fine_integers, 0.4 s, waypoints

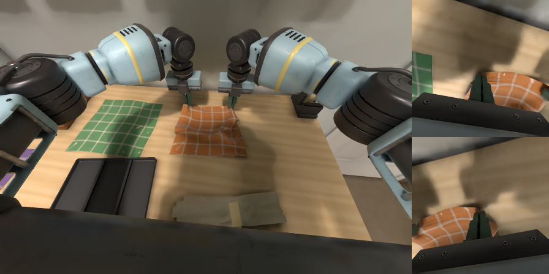R 639 -54 41, 4 2 -100, 1 -100 -2, 3. L 640 112 39, 3 -3 -100, 0 -100 3, 2. Base. Head 5 55. Camera 208 6 429, 57 5 -82, 9 -100 0
63866,-5380,4068,-31244,-138,-548,271,63984,11239,3915,31102,61,427,171,0,0,0,873,9605

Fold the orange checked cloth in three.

65720,-5308,2887,-31352,-139,-174,470,65771,11190,2646,31245,72,140,0,9,9,1,868,9600
